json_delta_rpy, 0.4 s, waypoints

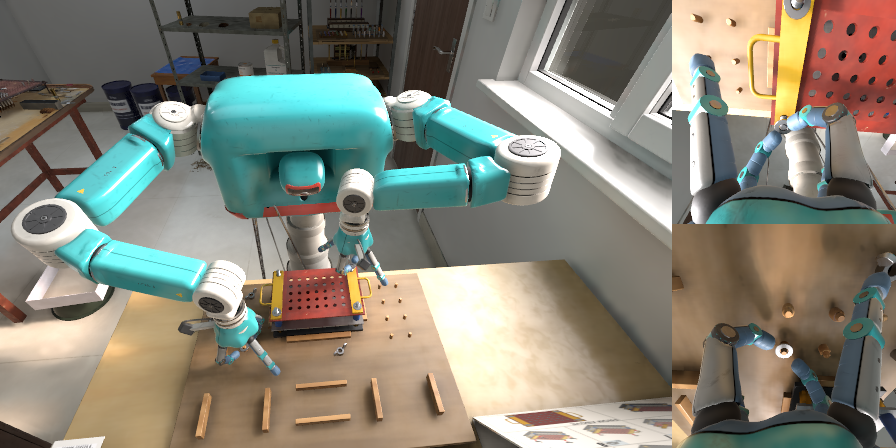R 427 -151 24, 0 0 -100, -74 67 0, 29, tips 0 -21 111, 92 0 112, 0 21 111, -93 0 111. L 299 97 106, 0 0 -100, 75 -66 0, 14, tips 0 14 111, 87 0 116, 0 -13 111, -87 0 116. Base. Camera 767 -1 671, -73 10 -67, 12 99 1

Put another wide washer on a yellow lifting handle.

{"right": {"position": {"x": -0.1, "y": 0.2, "z": 0.2}, "thumb": {"thumb_x": 0.0, "thumb_y": -0.4, "thumb_z": 0.0}, "index": {"index_x": 3.9, "index_y": 0.0, "index_z": -3.9}, "middle": {"middle_x": 0.0, "middle_y": 0.5, "middle_z": 0.0}, "ring": {"ring_x": -3.3, "ring_y": 0.0, "ring_z": -3.3}}, "left": {"position": {"x": -0.2, "y": -0.3, "z": -12.0}, "grip": 0.00, "thumb": {"thumb_x": 0.0, "thumb_y": -2.8, "thumb_z": -1.8}, "index": {"index_x": 0.4, "index_y": 0.0, "index_z": -0.3}, "middle": {"middle_x": 0.0, "middle_y": 5.4, "middle_z": -3.1}, "ring": {"ring_x": -0.4, "ring_y": 0.0, "ring_z": -0.4}}, "base": {"forward": 0.1, "left": 0.0, "turn_left": 0.0}}
